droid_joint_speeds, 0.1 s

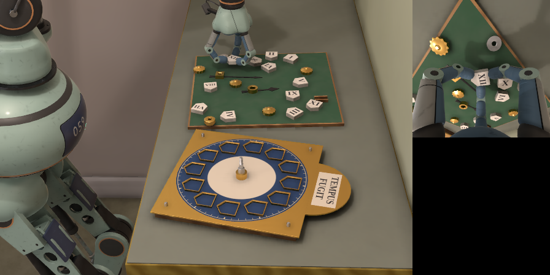R joints -29 34 107 -6 34 12, 402 236 26, -1 -1 -100, 92 38 -1, 28, tips 0 -22 132, 19 11 132, -19 10 132. Torso joints 287. Base. Camera 597 -1147 781, -16 80 -57, 99 16 -5

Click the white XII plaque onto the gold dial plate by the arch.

[0.00, -0.05, 0.01, 0.01, 0.04, 0.00, 0.91, 0.000, 0.000, 0.000, 0.000, 0.000, 0.000, 0.000, 0.000, 0.000, 0.000, 0.000, 0.000, 0.00]
